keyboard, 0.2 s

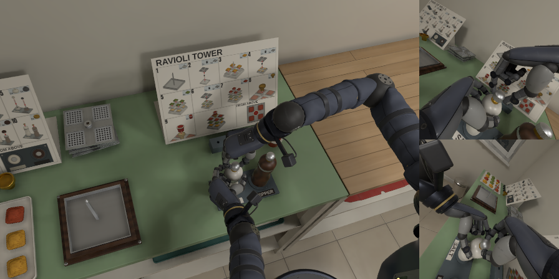R 130 830 426, 0 100 0, -99 0 -14, 10, tips 14 27 124, 17 61 125, 7 43 71, -10 40 64, -21 40 58. L 129 874 424, 40 45 80, 89 0 -45, 31, tips 15 -14 124, 16 -75 125, 7 -45 63, -10 -43 56, -22 -42 51. Base. Camera 1015, 6 85 52, 100 -7 0

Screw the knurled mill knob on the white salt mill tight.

R> z3 thumb -3 -17 4 index -3 16 4 L> x16
